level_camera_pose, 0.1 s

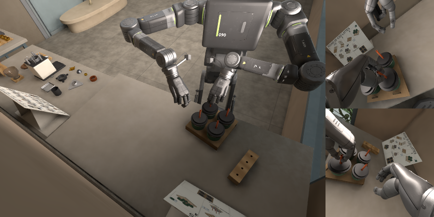R 40 635 547, 0 100 -1, 48 -1 -88, 22, tips 15 28 125, 24 65 125, 6 66 125, -10 40 66, -21 39 60. L 199 699 593, -10 100 -2, 52 6 85, 0, tips 15 -39 124, 24 -56 126, 6 -52 125, -10 -40 64, -21 -39 58. Base. Camera 847, -7 78 62, 100 9 0
R510659387500600499548499412022t500500500i500500500m500500500r500500500l500500500 L550675398490600498552506585000t500500500i500500500m500500500r500500500l500500500 B500500500

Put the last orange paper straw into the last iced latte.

L550675398490600499552506585004t500503500i500497500m500498500l500500501
